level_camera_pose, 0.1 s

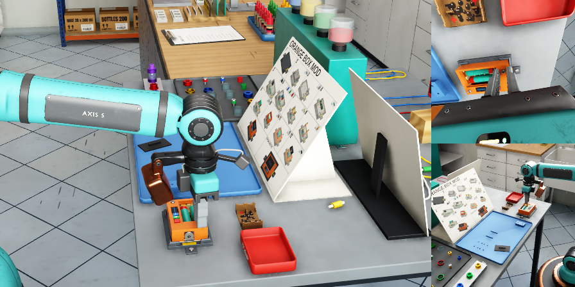R -26 700 1043, 0 100 0, 27 0 -96, 15. Camera 756, 0 45 89, 100 -1 0
R494675511500600500527500404015

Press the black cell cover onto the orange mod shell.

R492670516500600500543500409015
